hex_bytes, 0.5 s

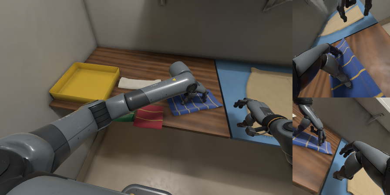R 394 474 297, 1 95 32, 19 -32 93, 65, tips 16 6 124, 27 87 125, 6 88 125, -13 41 67. L 244 532 418, 3 100 -1, -97 3 -23, 96, tips 18 12 121, 29 -104 124, 6 -108 124, -13 -40 67. Base. Head 11 50. Camera 546, 0 77 64, 100 0 0

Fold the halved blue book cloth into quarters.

80080080080080080051E80080080080080080080080080080080080087083D80C8118024AF0007F28158048008008008008107FF800800800800800800800800
